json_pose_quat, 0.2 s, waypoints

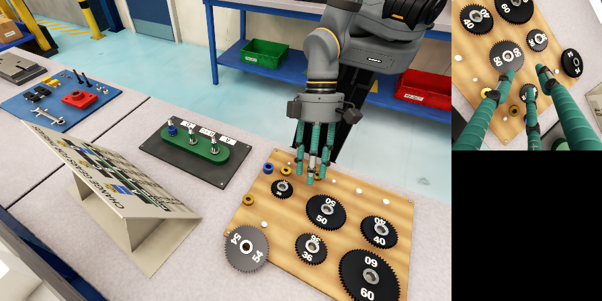R 558 98 949, 44 27 -86, 85 20 49, 48. Base. Camera 947 140 1436, -52 -41 -75, -58 81 -5
{"arm": {"position": [0.558, 0.098, 0.949], "rotation": [0.098, 0.581, 0.769, 0.247], "gripper": 0.048}, "base": [0.000, 0.000, 0.000]}

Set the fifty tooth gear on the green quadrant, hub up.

{"arm": {"position": [0.557, 0.139, 0.928], "rotation": [0.107, 0.488, 0.827, 0.257]}}
